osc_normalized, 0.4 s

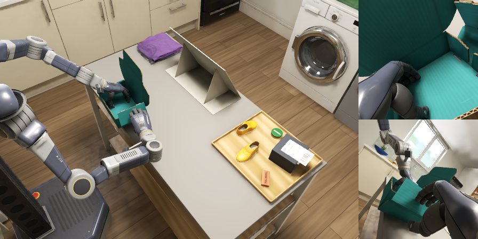R 490 -171 78, 16 70 -70, 16 68 72, 45, tips 15 17 124, 21 75 125, 4 77 125, -12 78 121, -27 80 109. L 517 25 18, 2 -17 -99, -99 10 -4, 63, tips 11 -7 123, 21 -84 126, 4 -84 125, -12 -86 122, -27 -88 109. Base. Camera 142 -994 1111, 38 53 -76, 81 -59 0

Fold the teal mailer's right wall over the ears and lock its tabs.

[0.024, 0.304, 0.073, 0.101, -0.012, 0.014, 0.05, 0.000, 0.000, 0.000, 0.000, 0.000, 0.000, 0.000, 0.000, 0.000, 0.000, 0.000, 0.000, 0.000, 0.000, 0.000, 0.000, 0.000, 0.000, 0.000, 0.000, 0.000, -0.26, 0.000, 0.000, 0.000, 0.000, 0.000, 0.000, 0.000, 0.000, 0.000, 0.000, 0.000, 0.000, 0.000, 0.000, 0.000, 0.000, 0.000, 0.000]
